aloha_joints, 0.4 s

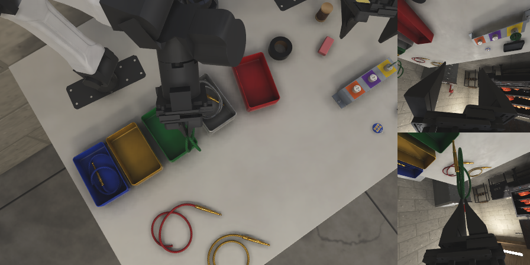R joints 44 -17 108 64 133 56, 310 -183 199, 70 -28 -66, 38 93 1, 4. L joints 14 -30 120 54 78 -18, 290 224 169, 51 -33 -80, 57 82 3, 75. Camera 418 -210 720, -18 8 -98, 46 89 -1
[0.236, -0.522, 2.102, 0.941, 1.370, -0.319, 1.00, 0.768, -0.295, 1.889, 1.113, 2.322, 0.986, 0.06]

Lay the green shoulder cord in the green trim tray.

[0.236, -0.522, 2.102, 0.941, 1.370, -0.319, 1.00, 0.791, -0.508, 2.003, 1.147, 2.275, 0.901, 0.00]
